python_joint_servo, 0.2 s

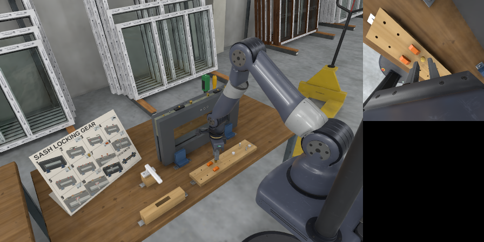R joints -6 62 92 0 27 -55, 487 45 804, -1 0 -100, 87 -49 -1, 24. Torso joints 588. Base. Camera -145 659 1629, 68 -46 -57, -59 -81 -6
arm.servo_j([-0.103, 1.079, 1.599, 0.003, 0.473, -0.958])
arm.gripper.move(0.024)
torso.move(0.588)
base.move(0.000, 0.000, 0.000)

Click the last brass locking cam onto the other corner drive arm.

arm.servo_j([-0.104, 1.103, 1.594, 0.011, 0.448, -0.956])
